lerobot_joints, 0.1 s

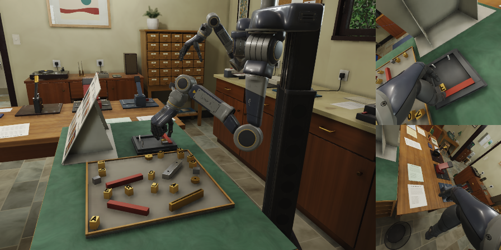R joints 93 72 -43 122 75 -108 27, 340 -401 312, 0 0 -100, 97 -26 0, 96, tips 15 -12 123, 21 106 124, 4 106 125, -13 107 122, -28 104 102. L joints 50 16 -70 113 3 -93 49, 431 135 52, -10 -23 -97, -92 -35 17, 18, tips 15 -23 124, 15 -69 125, 7 -42 68, -10 -40 61, -22 -40 55. Torso joints 582. Base. Camera 297 1156 446, 3 -95 -32, -100 -4 2
{"right_j1.pos": 92.6, "right_j2.pos": 72.2, "right_j3.pos": -43.1, "right_j4.pos": 122.1, "right_j5.pos": 75.0, "right_j6.pos": -107.5, "right_j7.pos": 26.6, "right_grip.pos": 100, "right_thumb_x.pos": 15.0, "right_thumb_y.pos": -12.1, "right_thumb_z.pos": 123.1, "right_index_x.pos": 21.1, "right_index_y.pos": 105.7, "right_index_z.pos": 124.2, "right_middle_x.pos": 3.9, "right_middle_y.pos": 106.3, "right_middle_z.pos": 125.3, "right_ring_x.pos": -12.6, "right_ring_y.pos": 106.7, "right_ring_z.pos": 121.6, "right_little_x.pos": -28.2, "right_little_y.pos": 104.4, "right_little_z.pos": 102.2, "left_j1.pos": 50.0, "left_j2.pos": 16.3, "left_j3.pos": -70.2, "left_j4.pos": 113.4, "left_j5.pos": 2.9, "left_j6.pos": -92.9, "left_j7.pos": 49.0, "left_grip.pos": 19, "left_thumb_x.pos": 15.4, "left_thumb_y.pos": -22.9, "left_thumb_z.pos": 124.1, "left_index_x.pos": 15.1, "left_index_y.pos": -69.2, "left_index_z.pos": 124.9, "left_middle_x.pos": 6.8, "left_middle_y.pos": -42.5, "left_middle_z.pos": 68.1, "left_ring_x.pos": -10.3, "left_ring_y.pos": -40.4, "left_ring_z.pos": 60.9, "left_little_x.pos": -21.5, "left_little_y.pos": -39.6, "left_little_z.pos": 54.9, "t1.pos": 581.9, "forward.pos": 0.0, "left.pos": 0.0, "turn_left.pos": 0.0}

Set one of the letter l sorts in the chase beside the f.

{"right_j1.pos": 92.6, "right_j2.pos": 72.3, "right_j3.pos": -43.0, "right_j4.pos": 122.0, "right_j5.pos": 75.1, "right_j6.pos": -107.6, "right_j7.pos": 26.7, "right_grip.pos": 100, "right_thumb_x.pos": 14.9, "right_thumb_y.pos": -12.0, "right_thumb_z.pos": 123.1, "right_index_x.pos": 21.1, "right_index_y.pos": 105.6, "right_index_z.pos": 124.2, "right_middle_x.pos": 3.9, "right_middle_y.pos": 106.3, "right_middle_z.pos": 125.3, "right_ring_x.pos": -12.6, "right_ring_y.pos": 106.7, "right_ring_z.pos": 121.6, "right_little_x.pos": -28.2, "right_little_y.pos": 104.3, "right_little_z.pos": 102.2, "left_j1.pos": 46.3, "left_j2.pos": 20.1, "left_j3.pos": -67.8, "left_j4.pos": 116.3, "left_j5.pos": 1.7, "left_j6.pos": -99.7, "left_j7.pos": 55.4, "left_grip.pos": 18, "left_thumb_x.pos": 14.7, "left_thumb_y.pos": -24.2, "left_thumb_z.pos": 124.2, "left_index_x.pos": 15.1, "left_index_y.pos": -69.4, "left_index_z.pos": 124.8, "left_middle_x.pos": 5.9, "left_middle_y.pos": -42.8, "left_middle_z.pos": 72.2, "left_ring_x.pos": -10.3, "left_ring_y.pos": -40.4, "left_ring_z.pos": 62.8, "left_little_x.pos": -21.6, "left_little_y.pos": -39.7, "left_little_z.pos": 56.6, "t1.pos": 581.4, "forward.pos": -0.1, "left.pos": 0.1, "turn_left.pos": 0.0}
